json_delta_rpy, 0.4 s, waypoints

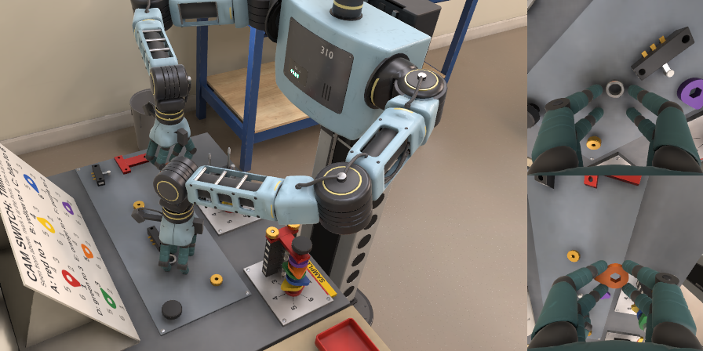R 403 -124 94, 1 0 -100, -99 -14 -1, 19, tips 19 -18 130, 19 17 130, -19 18 131, -19 -18 131. L 497 69 20, 0 0 -100, -70 -71 0, 33, tips 18 24 131, 19 -25 131, -19 -25 131, -19 25 131. Camera 853 699 887, -50 -56 -65, -79 60 9

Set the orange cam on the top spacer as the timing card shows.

{"right": {"position": {"x": -43.5, "y": 58.4, "z": 70.0}, "rotation": {"roll": -0.1, "pitch": 0.3, "yaw": 23.5}, "grip": 0.04, "thumb": {"thumb_x": -0.1, "thumb_y": 2.4, "thumb_z": -0.7}, "index": {"index_x": 0.0, "index_y": -4.3, "index_z": -1.0}, "middle": {"middle_x": 0.0, "middle_y": -3.4, "middle_z": -1.3}, "ring": {"ring_x": 0.0, "ring_y": 4.8, "ring_z": -1.3}}, "left": {"position": {"x": -0.8, "y": 0.4, "z": -3.0}, "rotation": {"roll": -0.1, "pitch": -0.2, "yaw": 0.7}, "grip": 0.30, "thumb": {"thumb_x": -0.2, "thumb_y": 0.1, "thumb_z": 0.0}, "index": {"index_x": 0.0, "index_y": -1.3, "index_z": 0.2}, "middle": {"middle_x": 0.0, "middle_y": -0.3, "middle_z": 0.2}, "ring": {"ring_x": 0.0, "ring_y": 0.1, "ring_z": 0.3}}}
